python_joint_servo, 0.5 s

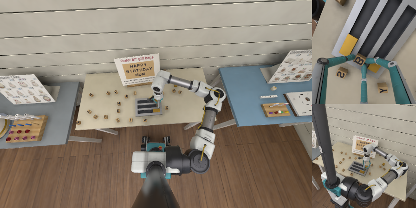R joints 95 29 -87 102 -88 94 -113, 466 -14 31, -4 0 -100, 99 10 -4, 23, tips 0 -34 200, 8 5 200, -9 5 200. Torso joints 279. Base. Camera 118 -4 918, 36 1 -93, 1 -100 0
arm.servo_j([1.661, 0.503, -1.524, 1.775, -1.533, 1.632, -1.970])
arm.gripper.move(0.023)
arm.move_thumb(0.000, -0.034, 0.200)
arm.move_index(0.008, 0.005, 0.200)
arm.move_middle(-0.009, 0.005, 0.200)
torso.move(0.279)
base.move(0.000, 0.000, 0.000)

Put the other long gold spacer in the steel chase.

arm.servo_j([1.661, 0.504, -1.525, 1.776, -1.534, 1.632, -1.970])
arm.gripper.move(0.033)
arm.move_thumb(0.000, -0.040, 0.200)
arm.move_index(0.012, 0.007, 0.200)
arm.move_middle(-0.012, 0.007, 0.200)
